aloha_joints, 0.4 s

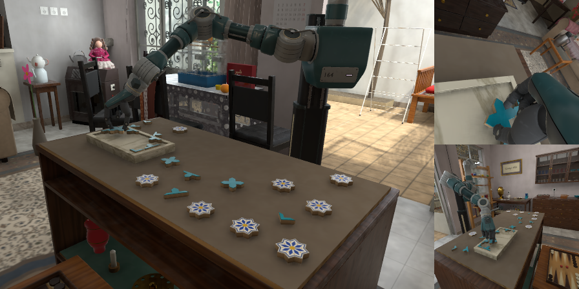R joints 56 115 -93 82 -113 42 -100, 175 -781 887, 0 0 -100, 1 -100 0, 16, tips 15 25 125, 15 67 125, 6 45 65, -10 42 58, -21 41 53. Torso joints 668. Base. Camera 1310 -495 1229, -94 5 -33, 5 100 3
[0.972, 2.011, -1.621, 1.440, -1.970, 0.735, -1.749, 0.16, 0.015, 0.025, 0.125, 0.015, 0.067, 0.125, 0.006, 0.045, 0.065, -0.010, 0.042, 0.058, -0.021, 0.041, 0.053, 0.668, 0.000, 0.000, 0.000]

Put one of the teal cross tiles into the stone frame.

[0.967, 1.991, -1.655, 1.426, -1.983, 0.698, -1.727, 0.00, 0.016, 0.032, 0.123, 0.016, 0.062, 0.124, 0.006, 0.045, 0.065, -0.010, 0.042, 0.058, -0.021, 0.041, 0.053, 0.668, 0.000, 0.000, 0.000]
